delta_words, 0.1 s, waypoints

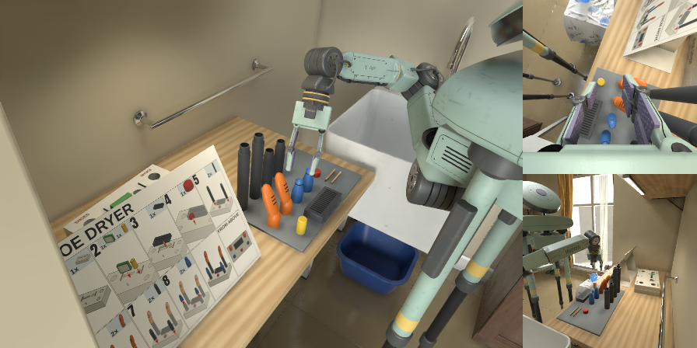R 130 517 718, -14 87 -48, -96 0 27, 42. Base. Camera 1514, 4 61 79, 100 -6 0

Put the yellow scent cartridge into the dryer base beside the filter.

R right 20 down 80 near 25 tipnear 1 cw 2 B501499500
